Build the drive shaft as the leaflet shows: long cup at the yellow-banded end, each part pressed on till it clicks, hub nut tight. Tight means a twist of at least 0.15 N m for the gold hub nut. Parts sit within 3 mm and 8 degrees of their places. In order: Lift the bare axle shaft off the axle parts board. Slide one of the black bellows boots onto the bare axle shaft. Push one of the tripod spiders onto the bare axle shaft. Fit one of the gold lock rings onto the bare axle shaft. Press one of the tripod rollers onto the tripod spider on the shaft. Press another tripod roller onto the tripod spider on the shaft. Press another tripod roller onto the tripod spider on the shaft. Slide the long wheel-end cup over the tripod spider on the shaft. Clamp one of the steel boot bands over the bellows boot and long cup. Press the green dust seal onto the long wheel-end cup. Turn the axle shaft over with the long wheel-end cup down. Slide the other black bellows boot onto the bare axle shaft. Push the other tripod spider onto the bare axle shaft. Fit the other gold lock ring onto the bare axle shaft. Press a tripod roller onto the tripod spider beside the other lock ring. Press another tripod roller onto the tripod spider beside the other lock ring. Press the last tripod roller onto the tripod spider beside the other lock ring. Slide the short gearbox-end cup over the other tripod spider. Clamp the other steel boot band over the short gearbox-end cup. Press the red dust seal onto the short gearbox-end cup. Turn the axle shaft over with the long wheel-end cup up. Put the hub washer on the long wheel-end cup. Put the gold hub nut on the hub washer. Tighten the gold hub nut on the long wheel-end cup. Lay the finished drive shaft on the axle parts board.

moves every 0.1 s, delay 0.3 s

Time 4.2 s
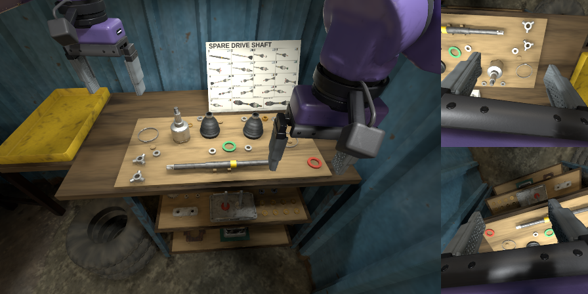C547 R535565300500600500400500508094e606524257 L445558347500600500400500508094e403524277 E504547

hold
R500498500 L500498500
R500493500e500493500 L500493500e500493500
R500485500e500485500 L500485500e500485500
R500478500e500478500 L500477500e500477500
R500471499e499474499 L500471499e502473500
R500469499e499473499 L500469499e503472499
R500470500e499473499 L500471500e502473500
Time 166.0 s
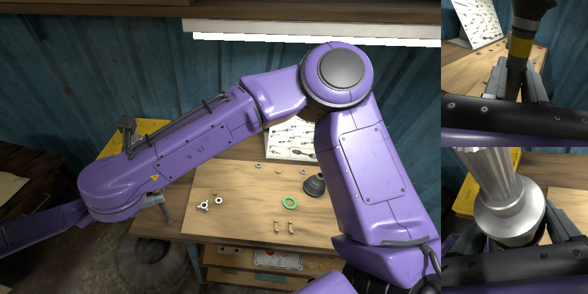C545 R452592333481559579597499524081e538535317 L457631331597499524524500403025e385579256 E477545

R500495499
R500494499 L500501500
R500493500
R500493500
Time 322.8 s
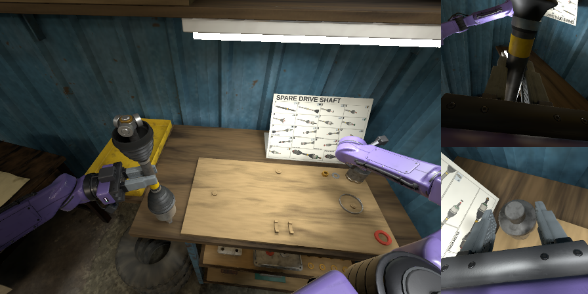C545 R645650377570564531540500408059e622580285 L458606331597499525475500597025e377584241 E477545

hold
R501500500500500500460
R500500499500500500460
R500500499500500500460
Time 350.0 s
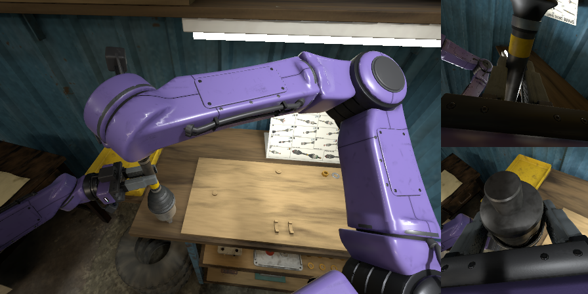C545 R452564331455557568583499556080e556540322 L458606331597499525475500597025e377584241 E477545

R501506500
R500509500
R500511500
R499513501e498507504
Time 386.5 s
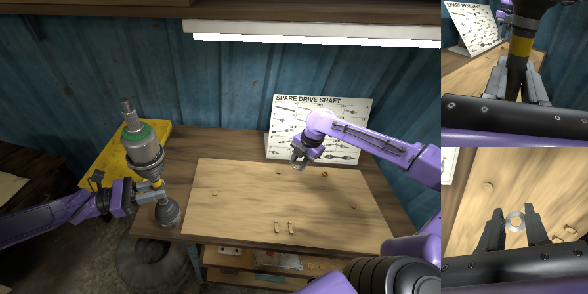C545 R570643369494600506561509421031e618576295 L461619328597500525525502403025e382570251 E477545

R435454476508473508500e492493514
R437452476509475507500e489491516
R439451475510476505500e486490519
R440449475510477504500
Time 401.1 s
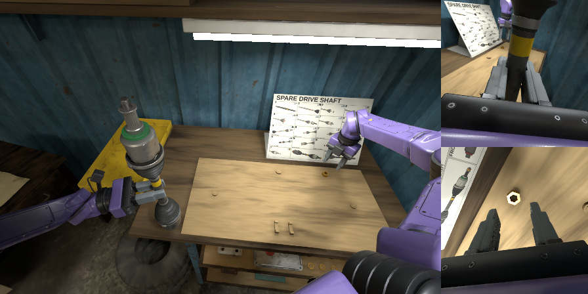C545 R617657381500600499562500421046e612571303 L461619328597500525525501403025e382570250 E477545

R500499498
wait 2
R501502498
R501507499
R500517499
R500527500501501500500
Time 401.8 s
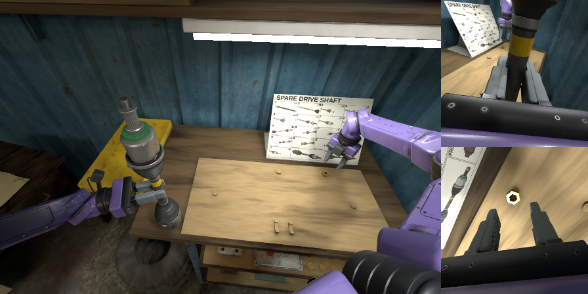C545 R617657381500600499562500421046e613571302 L461619328597500525525501403025e382570250 E477545

R500533500
R500533500
R500527499
R500520499
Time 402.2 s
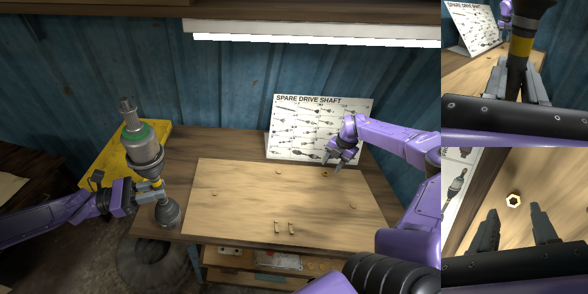C545 R616663381500600499561500421046e611572305 L461619328597500525525501403025e382570250 E477545

R501512498
R501506498
R501502498
R501500499501500500460
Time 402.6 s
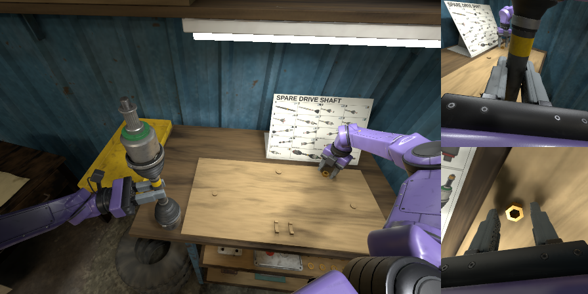C545 R616673381500600500561500421046e607575309 L461619328597500525525501403025e382570250 E477545

R500499499500500500460
R500499498500501500460
R500499498500500500477
R501498498
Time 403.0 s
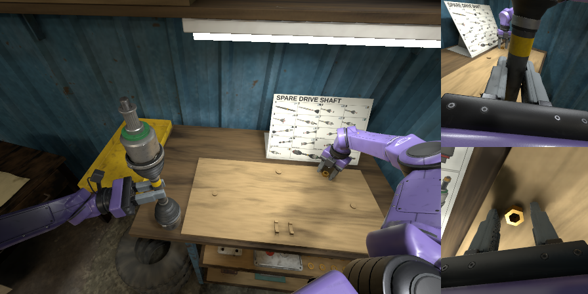C545 R616675381500600500561500421046e606576310 L461619328597500525525501403025e382570250 E477545

R501495498
R501490498
R499478499
R495467498501498499500
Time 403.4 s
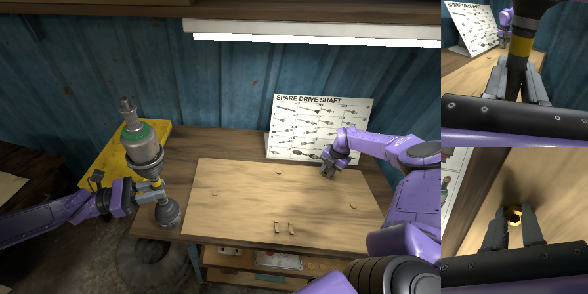C545 R616675381500600500561500421023e606576310 L461619328597500525525501403025e382570250 E477545

R482459497503491498500
R466457494505483496500
R450457493508475495500
R439457493510470494500
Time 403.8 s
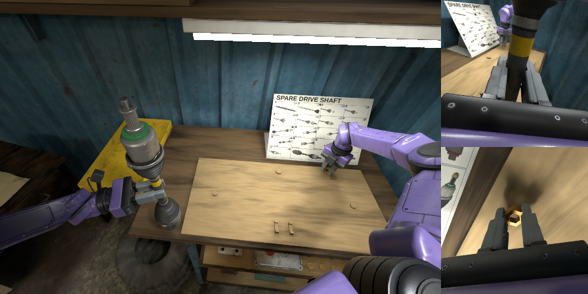C545 R616669381500600501561500421023e609573307 L461619328597500525525501403025e382570250 E477545

R434456492510467493500
R434455490508466492500
R436453488506466491500
R437453486505465491500
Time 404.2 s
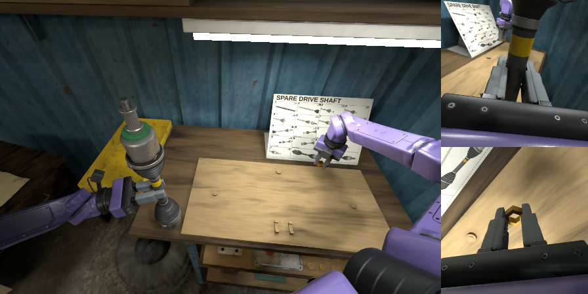C545 R601654380505599510579502439023e617574296 L461619328597500525525501403025e382570251 E477545

R437452484504465491500
R438451482503464491500
R439451480501464491500
R440450479500464490500
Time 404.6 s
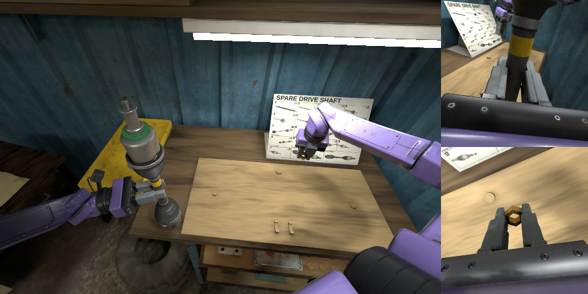C545 R578639377509597521597496476023e618574294 L461619328597500525525501403025e382570250 E477545

R441450478499464490500
R441449477498463490500
R442449475497463490500
R443448474496462490500
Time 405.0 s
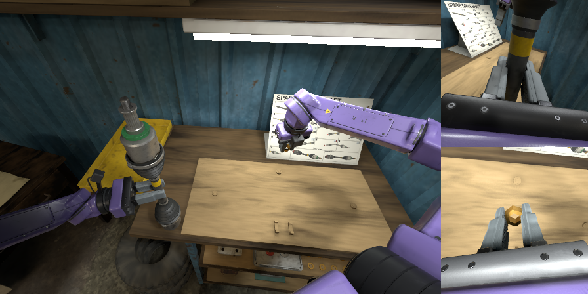C545 R559624372510596527598486513023e613562299 L461619328597500525525501403025e382570251 E477545

R443448473495462490500
R444447472494462490500
R444447471493462491500
R445447471493461491500
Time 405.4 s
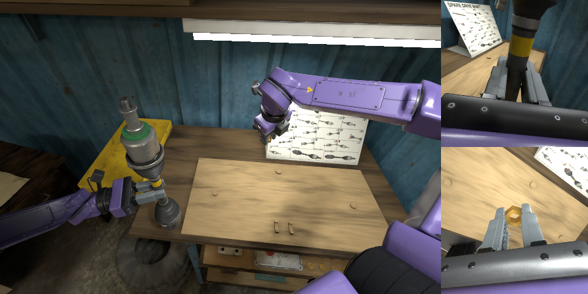C545 R536604364509595530577474559023e603545304 L461619328597500525525501403025e382570250 E477545

R445446470492460492500
R446446469492460493500
R446446468491460494500
R446446467491459494500
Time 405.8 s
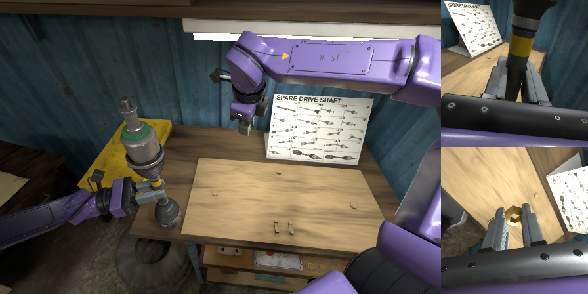C545 R517586355508596527539472588023e589531305 L461619328597500525525501403025e382570251 E477545

R447445466490458496500
R447445466490458497500
R448445465490458499500
R449446465490458500500
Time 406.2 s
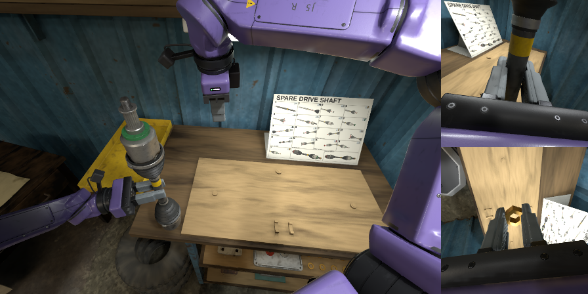C545 R498567345505598520491480598023e573521303 L461619328597500525525501403025e382570251 E477545

R452452469491461501500
R456461475492466501500
R464480487494476501500
R472497497497486501500
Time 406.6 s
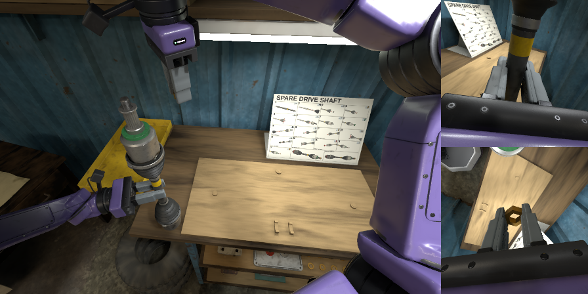C545 R479548334501600510444493582023e554516299 L461619328597500525525501403025e382570251 E477545

R483507504
R491507504500498500500
R497503502
hold
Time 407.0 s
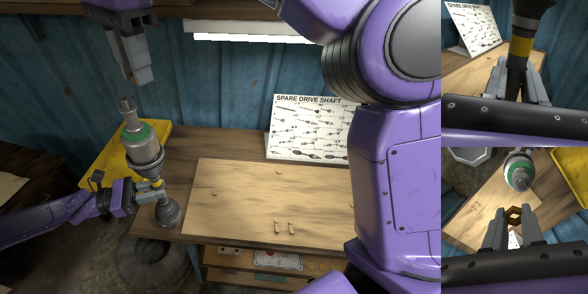C545 R465539329499600502420498560023e538516296 L462619328597500525525502403025e383570251 E477545

hold
hold
hold
hold
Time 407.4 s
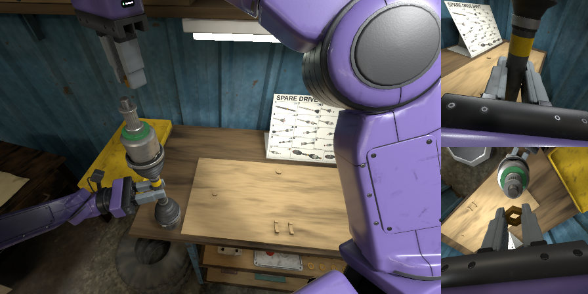C545 R462541331499600501419498559023e534518296 L461619328597500525525501403025e382570250 E477545

hold
R502499496
R503499496
hold
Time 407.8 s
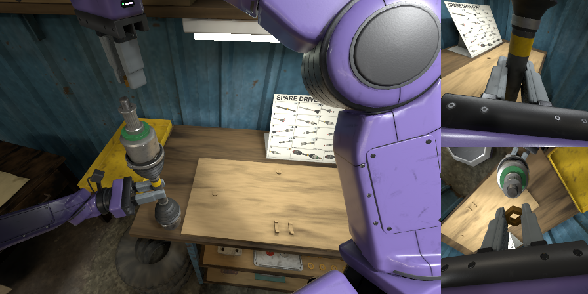C545 R462541331499600501419498559023e534518296 L461619328597500525525501403025e382570250 E477545

hold
hold
hold
R500499496
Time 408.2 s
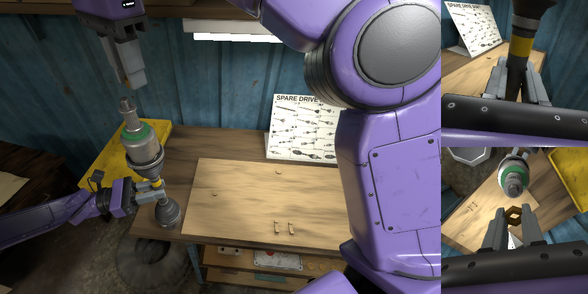C545 R463541330499600501419498559023e535518296 L461619328597500525525501403025e382570251 E477545

R499499495
R498500494
R498501494
R497501493
R497501493
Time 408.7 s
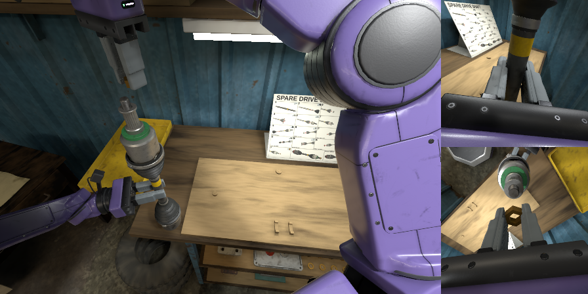C545 R463541330499600501419498559023e534518296 L461619328597500525525501403025e382570250 E477545

R497501492
R497501492
R497501492
R497501493
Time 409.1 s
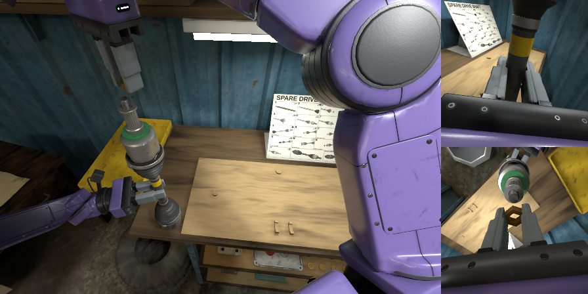C545 R461542329499600501419498559023e534518296 L461619328597500525525501403025e382570250 E477545

R497502493500500501500
R497502493
R498502494
R499502494
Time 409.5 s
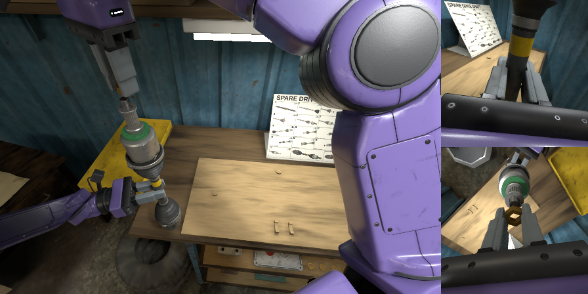C545 R460543327499600501419498559023e533518296 L461619328597500525525501403025e382570250 E477545

R500502495500500500500
R501502497
R501503498
R501504498
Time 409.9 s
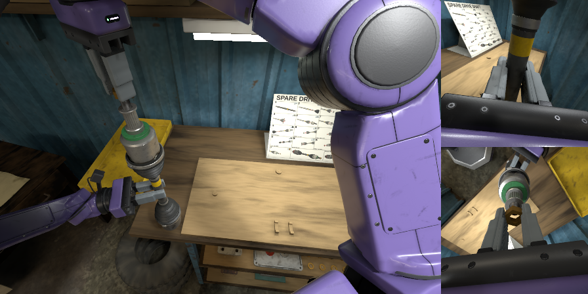C545 R458544326498600501419498559023e533518296 L461619328597500525525501403025e382570250 E477545

R501505497
R502505497
R501505497
R502505497
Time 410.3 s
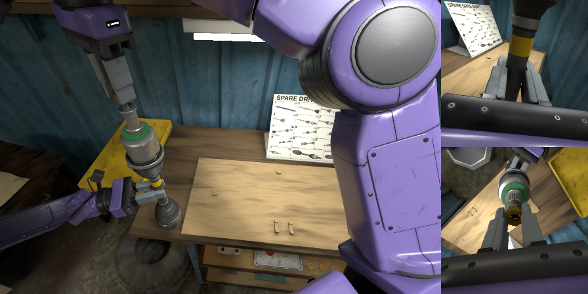C545 R458546326498600501419498559023e534518297 L461619328597500525525501403025e382570250 E477545

R501505497
R501505497
R501506497
R501499497 L501494498
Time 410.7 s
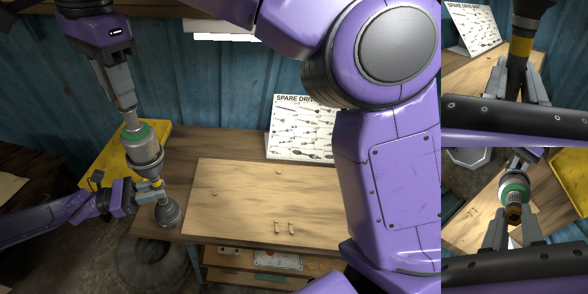C545 R458548326498600501419498559023e535519298 L461619328597500525525501403025e382570250 E477545

hold
hold
hold
hold
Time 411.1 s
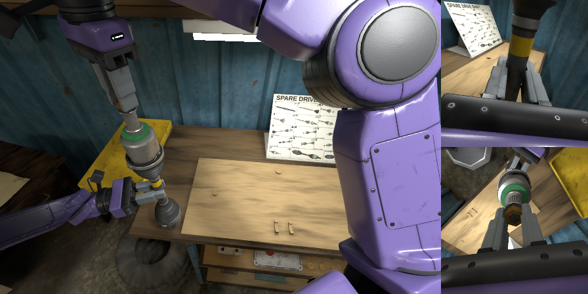C545 R458549326498600501419498559023e535519299 L461619328597500525525502403025e382570251 E477545

hold
R501499497500504500500
R501499498500522500500
R501499498499542501500
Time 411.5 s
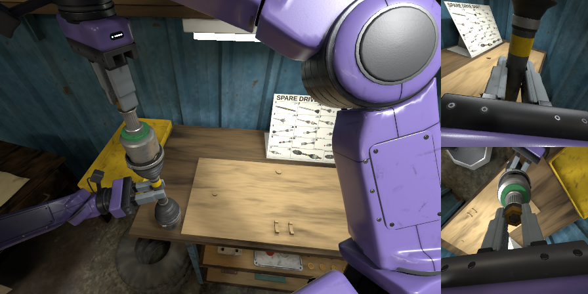C545 R458549325498600501419498559023e535519298 L461619327597500525525501403025e382570250 E477545

R501499497499557501500
R502499497499563501500
R502499496499564501500
R502499497499564501500
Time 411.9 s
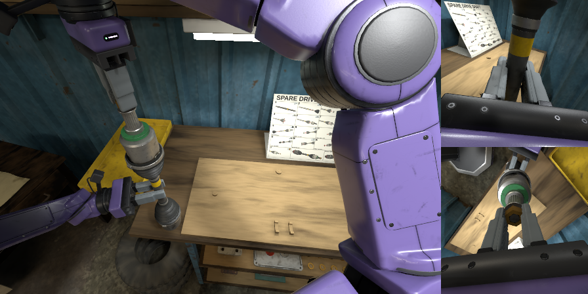C545 R458549326498600501434498575023e535519298 L461619328597500525525501403025e382570250 E477545

R501499497499564501500
R501499497499564501500e498496494
R501499496499564501500
R501498496498564501500
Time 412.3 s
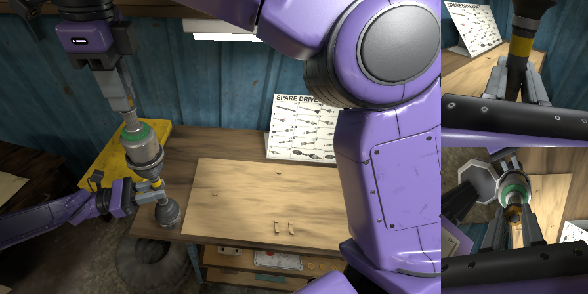C545 R458549326498600501505499600023e535518297 L461619328597500525525502403025e382570250 E477545

R501498496498564501500
R502498497498564501500
R502498497499564501500
R502498496499565501500
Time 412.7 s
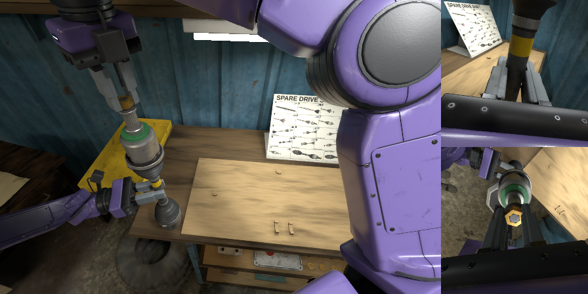C545 R458549326499600502567500574023e535517295 L461619327597500525525502403025e382570250 E477545

R501498496499565501500
R501498496499564501500e498496492
R501498496499564501500e498496491
R501498496499564502500e498496491
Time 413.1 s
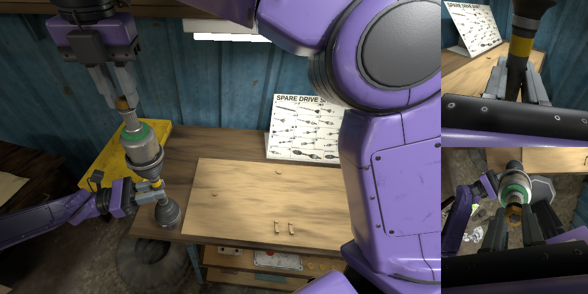C545 R458549326499600501600501496023e534516294 L461619327597500525525501403025e382570250 E477545

R502498496499564502500e498497492
R502498497499564502500e498497492
R502498497499564501500
R501498497499564501500
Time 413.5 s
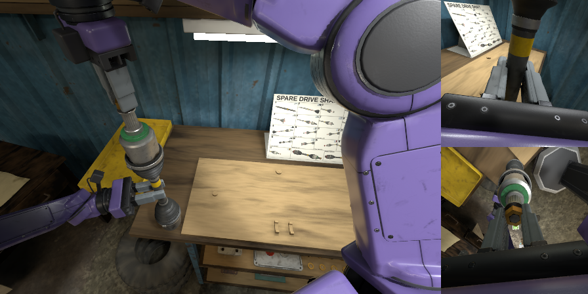C545 R458549326499600502568502427023e533515291 L461619327597500525525502403025e382570250 E477545

R501498497499564501500
R501498497499561501500
R502498497499543501500
hold
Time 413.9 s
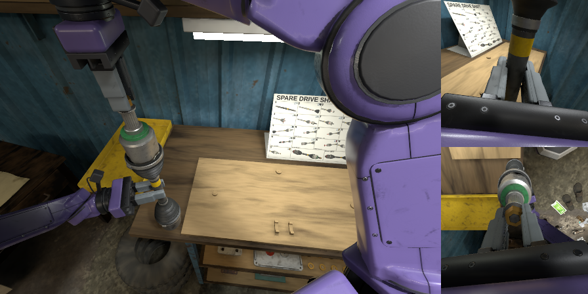C545 R458549326499600501506501400023e532514288 L461618327597500525525501403025e382569250 E477545

hold
R501498496500501501500
R501498496
hold
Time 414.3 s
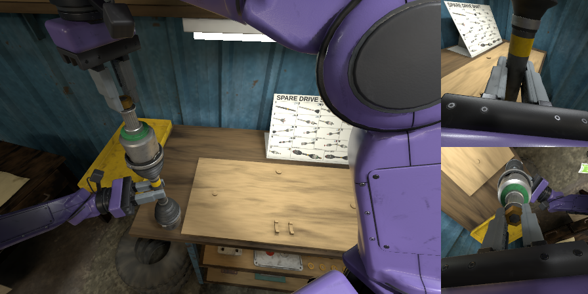C545 R458549326499600501444500417023e531513286 L461618328597500525525501403025e382569250 E477545

R501498496500500501513
hold
hold
hold
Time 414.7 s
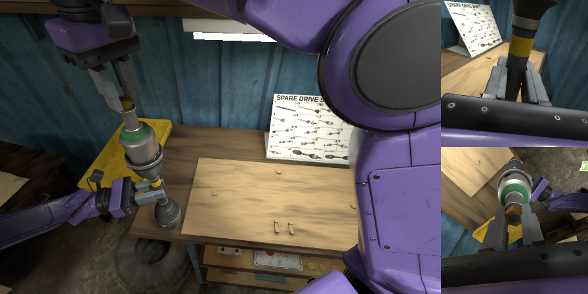C545 R458549326499600501443500418023e531513286 L461618327597500525525501403025e382569250 E477545

R502499497500496500500
R502499497500478500500
R502499497500457499500
R502498498501441499500
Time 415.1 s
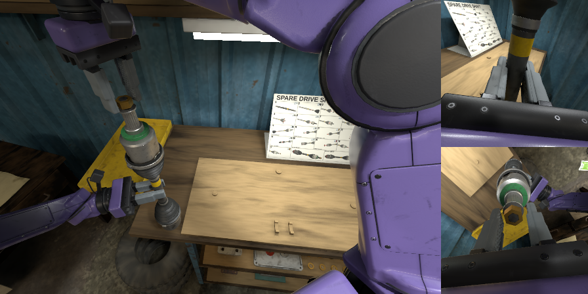C545 R458549325498600501443500418036e531513286 L461618328597500525525501403025e382569250 E477545

R501498497501435500500
R501498497501434500500e502502507
R501499497501434500500
R501499497501434499500
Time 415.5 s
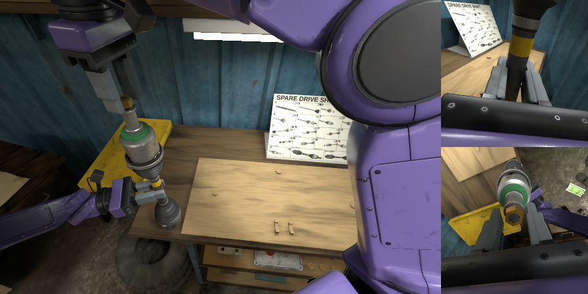C545 R458549325499600500471500404036e532514288 L461618328597500525525502403025e382569250 E477545

R501499497501434499500
R502498497501434499500
R502498497501434500500
R502499497501434500500
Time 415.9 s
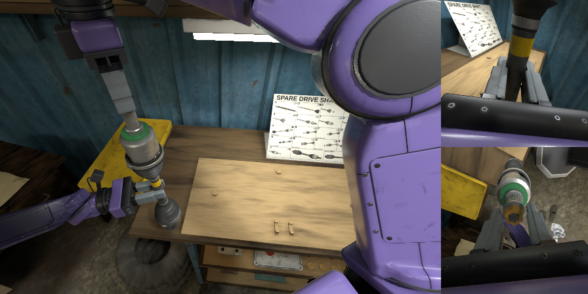C545 R458549326499600500558501418036e533515291 L461619328597500525525501403025e382569250 E477545

R502499497501434500500
R501499497501434499500
R501498497501434499500
R501498497501434500500
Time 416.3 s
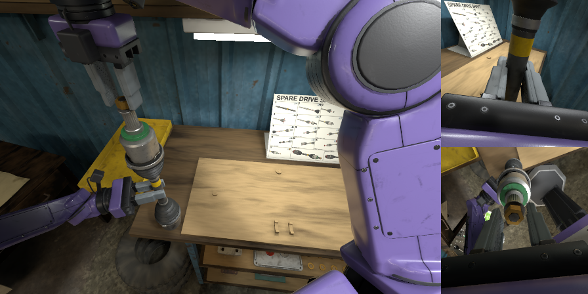C545 R458549325499600500599501485036e534516294 L461619328597500525525501403025e382569250 E477545

R502498497501434500500
R502499497501434500500e502500502
R502499497501434499500
R501499497501434499500
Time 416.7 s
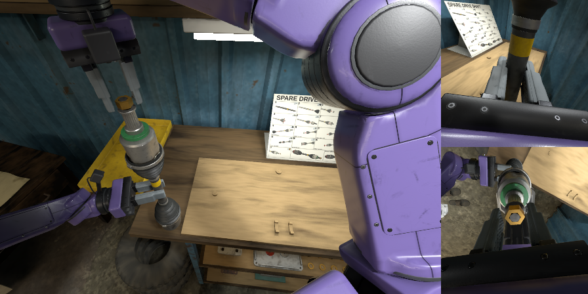C545 R458549325500600501579500561036e534518296 L461619328597500525525501403025e382569250 E477545

R501499497501434499500
R501499497501434500500
R501498497501434500500
R502498497501434499500
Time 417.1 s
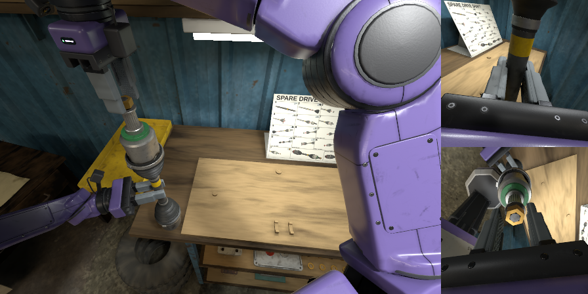C545 R458549326500600502511499599036e534518297 L461619328597500525525501403025e382569250 E477545

R502498497501434499500
R501499497501434499500
R501499497500438499500
R501499497500456499500
